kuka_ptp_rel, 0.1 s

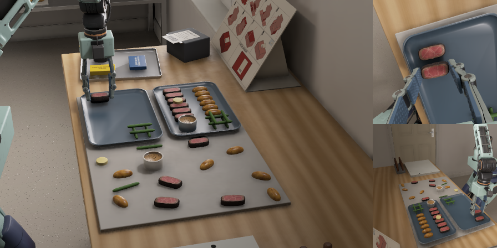R joints -42 48 28 92 -28 47 -18, 292 478 64, 0 1 -100, 99 15 0, 55. Torso joints 382. Base. Camera 410 -1186 894, 7 87 -50, 100 -8 0

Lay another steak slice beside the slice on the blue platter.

PTP_REL {A1 -0.16, A2 0.44, A3 -0.27, A4 0.10, A5 -0.25, A6 -0.59, A7 0.19}
GRIP(54.1)
